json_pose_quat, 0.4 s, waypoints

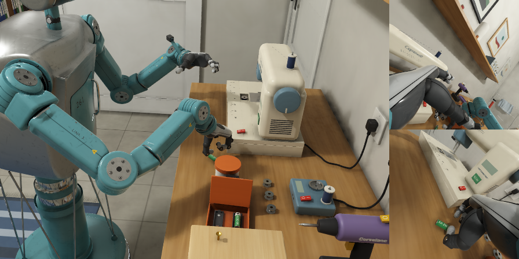R 575 -30 34, -3 3 -100, 83 56 -1, 14, tips 17 26 106, 17 68 108, 6 44 74. L 492 137 250, -8 -100 -3, -98 8 -20, 96, tips 15 12 123, 21 -106 124, 4 -106 125. Camera 549 -990 728, -4 84 -53, 100 7 3
{"right": {"position": [0.575, -0.030, 0.034], "rotation": [0.017, -0.470, -0.883, -0.006], "gripper": 0.014, "thumb": [0.017, 0.026, 0.106], "index": [0.017, 0.068, 0.108], "middle": [0.006, 0.044, 0.074]}, "left": {"position": [0.492, 0.137, 0.250], "rotation": [0.461, 0.430, -0.575, 0.522], "gripper": 0.096, "thumb": [0.015, 0.012, 0.123], "index": [0.021, -0.106, 0.124], "middle": [0.004, -0.106, 0.125]}}

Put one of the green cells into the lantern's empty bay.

{"right": {"position": [0.574, -0.030, -0.005], "rotation": [0.019, -0.466, -0.884, -0.006], "middle": [0.005, 0.044, 0.074]}}
